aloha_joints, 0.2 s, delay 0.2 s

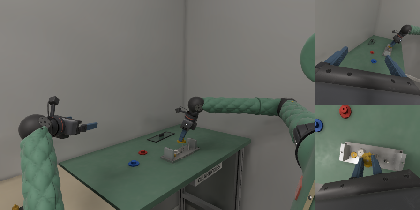R joints -17 91 22 123 81 -75 -147, 632 -541 99, 37 1 -93, 3 -100 1, 23. L joints 57 13 -25 90 94 -69 138, 880 -59 284, 10 -98 -16, -99 -8 -12, 110. Torso joints 564. Base. Camera 272 560 502, 41 -89 -18, -91 -42 -1
[0.991, 0.227, -0.441, 1.570, 1.634, -1.202, 2.411, 1.00, -0.302, 1.587, 0.386, 2.149, 1.416, -1.307, -2.570, 0.21, 0.564, 0.000, 0.000, 0.000]

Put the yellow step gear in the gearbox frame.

[0.991, 0.227, -0.441, 1.571, 1.634, -1.202, 2.411, 1.00, -0.327, 1.595, 0.354, 2.152, 1.390, -1.256, -2.563, 0.00, 0.564, 0.000, 0.000, 0.000]
